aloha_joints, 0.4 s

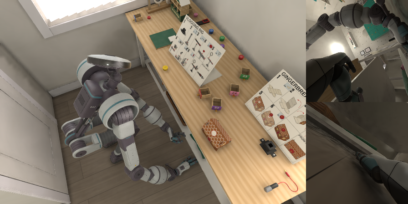R joints 28 26 -4 55 17 30 15, 497 -534 -52, 50 -7 -86, 85 -12 50, 35, tips 72 128 92, 37 177 121, 6 189 127. L joints 71 -2 -88 45 14 70 -60, 548 -366 227, 64 -72 27, 74 48 -48, 36, tips 23 -19 141, 23 -97 143, 9 -55 93. Torso joints 69. Base. Camera 91 -842 1915, 22 48 -85, 84 -54 -9
[1.233, -0.038, -1.533, 0.783, 0.247, 1.217, -1.053, 0.30, 0.023, -0.019, 0.141, 0.023, -0.097, 0.143, 0.009, -0.055, 0.093, 0.482, 0.454, -0.062, 0.952, 0.301, 0.524, 0.257, 0.29, 0.072, 0.128, 0.092, 0.037, 0.177, 0.121, 0.006, 0.189, 0.127, 0.069, 0.000, 0.000, 0.000]

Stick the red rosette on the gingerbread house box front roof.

[1.233, -0.038, -1.533, 0.782, 0.247, 1.218, -1.053, 0.31, 0.023, -0.019, 0.141, 0.022, -0.097, 0.143, 0.009, -0.055, 0.093, 0.563, 0.447, -0.083, 0.842, 0.287, 0.614, 0.271, 0.30, 0.072, 0.128, 0.092, 0.038, 0.180, 0.116, 0.007, 0.189, 0.126, 0.069, 0.000, 0.000, 0.000]
